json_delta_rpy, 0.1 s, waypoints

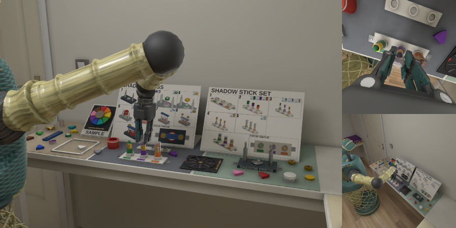R 616 -211 96, -7 5 -100, 44 -89 -7, 23. Base. Camera -273 -1293 584, 67 69 -27, 71 -70 -1

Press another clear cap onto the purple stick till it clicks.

{"arm": {"position": {"x": 0.3, "y": -0.1, "z": -5.2}, "rotation": {"roll": 0.1, "pitch": -0.2, "yaw": 0.0}, "grip": 0.11}, "base": {"forward": 0.1, "left": 0.0, "turn_left": 0.0}}
